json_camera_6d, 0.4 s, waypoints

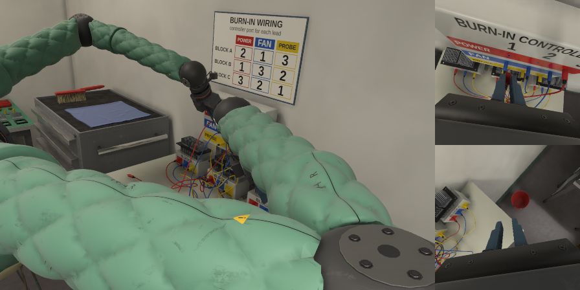R 109 117 739, 36 84 41, 13 39 -91, 20. L -6 -100 1160, 35 63 69, 69 33 -65, 11. Base. Camera 1476, 6 -92 -39
{"right": {"position": [0.109, 0.117, 0.739], "rotation": [0.925, -0.380, -0.028, 0.134, 0.393, -0.910], "gripper": 0.020}, "left": {"position": [-0.006, -0.100, 1.160], "rotation": [0.635, -0.705, 0.315, 0.686, 0.328, -0.649], "gripper": 0.011}, "base": [0.000, 0.000, 0.000]}

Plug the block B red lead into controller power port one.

{"right": {"position": [0.108, 0.117, 0.738], "rotation": [0.925, -0.380, -0.029, 0.134, 0.394, -0.909], "gripper": 0.020}, "left": {"position": [-0.001, -0.100, 1.166], "rotation": [0.634, -0.709, 0.309, 0.684, 0.327, -0.653], "gripper": 0.000}, "base": [0.000, 0.000, 0.000]}
